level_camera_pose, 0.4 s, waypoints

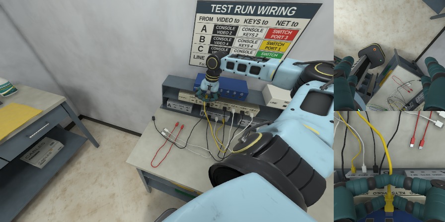R 209 429 509, 1 100 3, -94 0 34, 0, tips 19 -5 108, 19 6 108, -19 11 107, -19 -12 107. L -494 73 99, 0 100 0, -22 0 97, 112, tips 19 66 131, 19 -66 131, -19 -66 131, -19 66 131. Base. Head -38 45. Camera 647, 0 71 71, 100 0 0
R552607377501600503406500534000t500500500i500500500m500500500r500500500 L376518275500600500478500597112t500500500i500500500m500500500r500500500 B500500500 E500500

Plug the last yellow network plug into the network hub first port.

R553606379500600500406500534000t500511490i500484484m500485488r500516487
